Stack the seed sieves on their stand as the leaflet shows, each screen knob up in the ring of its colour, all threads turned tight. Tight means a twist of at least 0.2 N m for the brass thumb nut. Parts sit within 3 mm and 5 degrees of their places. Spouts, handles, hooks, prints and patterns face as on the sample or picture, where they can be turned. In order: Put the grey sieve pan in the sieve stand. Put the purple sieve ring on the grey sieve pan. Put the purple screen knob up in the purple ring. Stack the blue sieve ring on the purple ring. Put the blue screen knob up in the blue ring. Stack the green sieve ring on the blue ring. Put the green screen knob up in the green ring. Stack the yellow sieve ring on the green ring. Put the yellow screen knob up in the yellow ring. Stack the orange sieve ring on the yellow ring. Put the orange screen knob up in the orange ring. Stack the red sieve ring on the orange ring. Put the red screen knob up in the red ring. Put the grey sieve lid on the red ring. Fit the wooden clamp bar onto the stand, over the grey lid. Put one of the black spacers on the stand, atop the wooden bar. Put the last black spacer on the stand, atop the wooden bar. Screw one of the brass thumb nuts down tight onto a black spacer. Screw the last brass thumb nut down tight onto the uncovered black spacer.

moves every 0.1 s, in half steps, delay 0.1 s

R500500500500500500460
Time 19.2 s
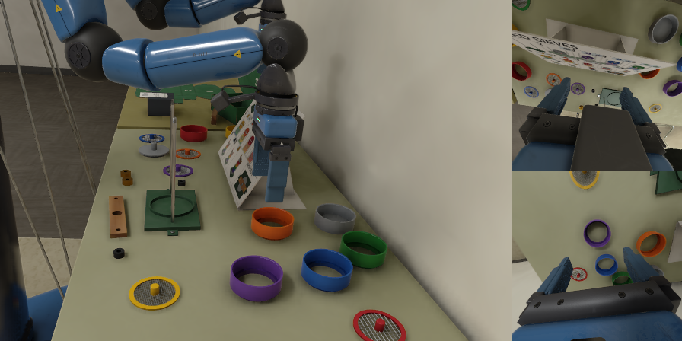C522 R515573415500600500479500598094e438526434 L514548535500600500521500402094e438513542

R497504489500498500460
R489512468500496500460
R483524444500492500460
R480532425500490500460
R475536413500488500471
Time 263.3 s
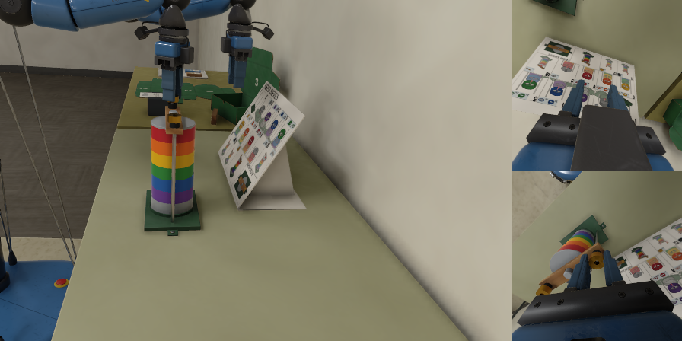C522 R458560501500600500542500591027e381512483 L494557545500600500468500595046e417512560

R505508497500612498500
R505508497500610500500
R505508497500610498500
R505508497500612498500
R503508497500612500500
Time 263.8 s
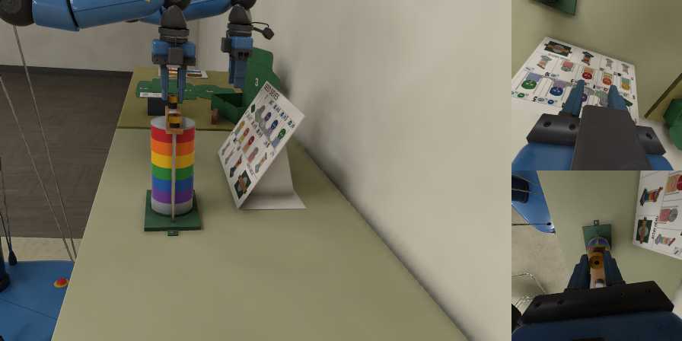C522 R458560501500600500600500510027e381512483 L494557545500600500468500595046e417512560

R503508497500612500500
R503508497500612498500
R501508496499610498500
R501508496498602500500
R501506496500564500500
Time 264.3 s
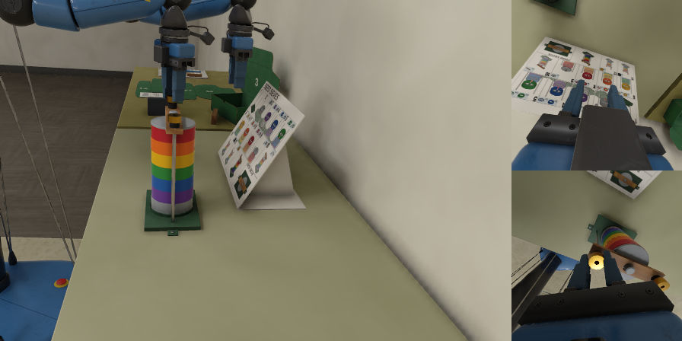C522 R458560501500600500559500419027e382512483 L494558545500600500468500595046e417512560

R500506498500524500500
R500506498498506500500
hold
hold
R500508498500494500527
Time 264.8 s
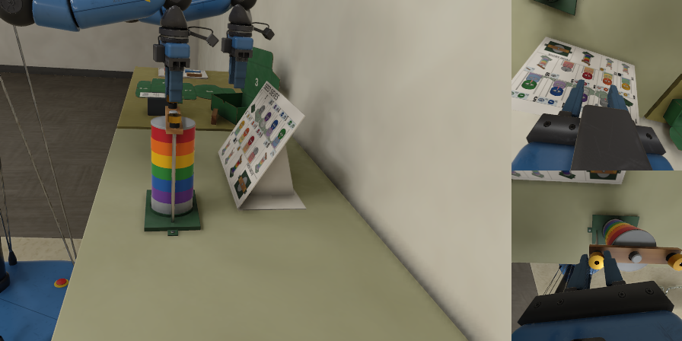C522 R459560501500600500542500409027e381512483 L494558545500600500468500595046e417512560

R500508498498482500500
R500508498498446500500
R500506498500410500500
R500500498500396500500
R498498500500392500500
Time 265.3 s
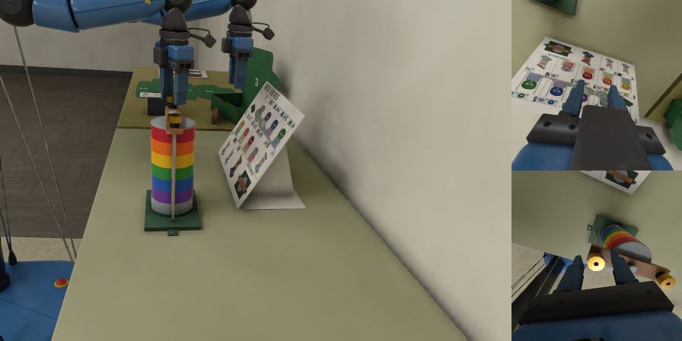C522 R459561500500600500580500440054e381512483 L494558544500600500468500595046e417512560

R498498501500392500500
R498498501500392500500
R500500500500392500500
R500500500500392500500
R500500500500392500500
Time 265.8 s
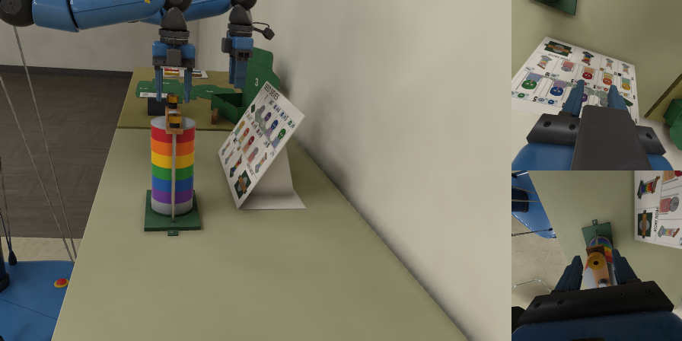C522 R458561500500600500592500538054e381512483 L494558545500600500468500595046e417512560

R500500500500390500500
R498500500500390500500
R498500500500392500500
R500500500500392500500
R500500500500392502500
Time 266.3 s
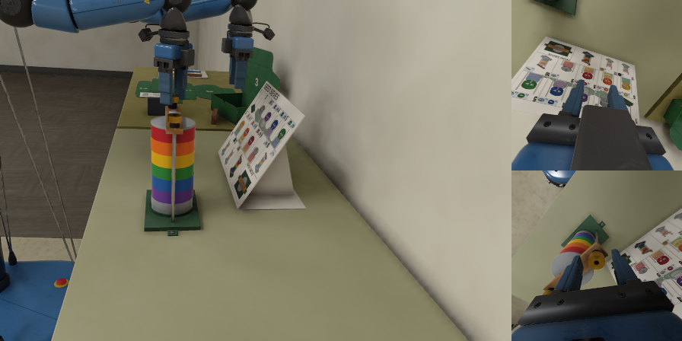C522 R459561500500600500514500599054e381513483 L494558545500600500468500595046e417512560

R500500500500392502500
R500498500500392500500
R500498500500392500500
R498500500500392500500
R498500500500392500500
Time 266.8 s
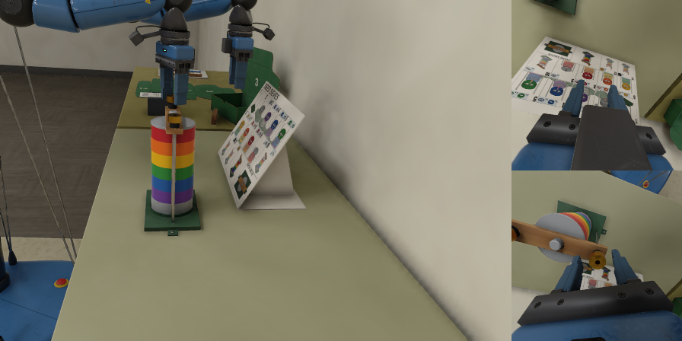C522 R459561500500600500422500562054e381512483 L494558545500600500468500595046e417512560

R500500500500392500500
R500498500500392500500
R500498500500392500500
R500500500500390500500
R500500500500390500500
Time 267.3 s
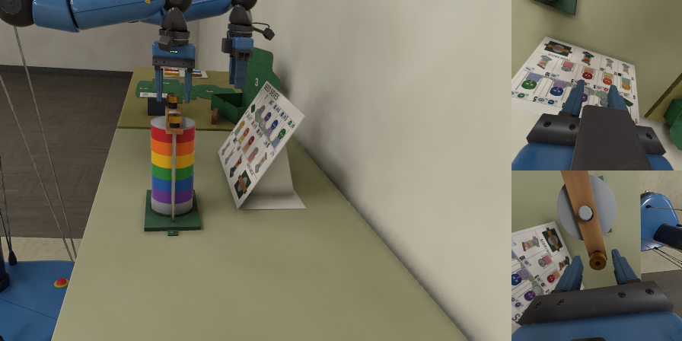C522 R459561500500600500407500465054e381512483 L494558545500600500468500595046e417512560

R498500500500392500500
R498500500500392500460
R500500500500392500460
R500498500500400500460
R500498500500438500500
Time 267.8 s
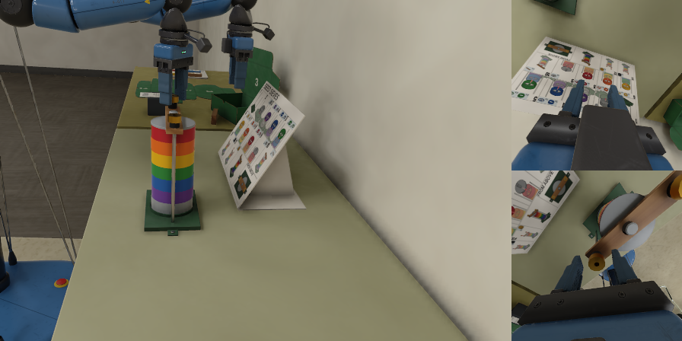C522 R459561500500600500491500400054e381512483 L494558545500600500468500595046e417512560

R500500500500478500500
R500500500500496500460
hold
hold
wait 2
R498500500500548500500
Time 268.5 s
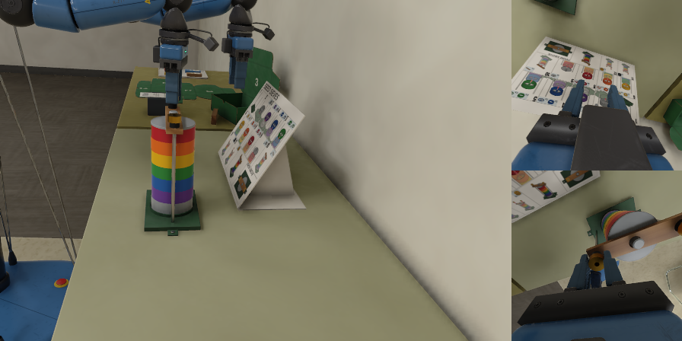C522 R459561500500600500501500400027e381512483 L494558545500600500468500595046e417512560

R498500500500594500500
R498500500500608500500
R500500500500608500500
R500500500500608500500
R500500502500610500500
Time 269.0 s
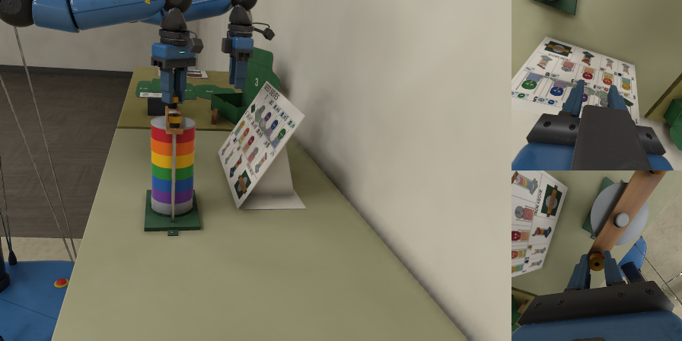C522 R458561500500600500424500435027e381512483 L494558544500600500468500595046e417512560

R500500502500610500500
R501498502500608500500
R501498502500610500500
R501498502500610500500
R503498503500608500500
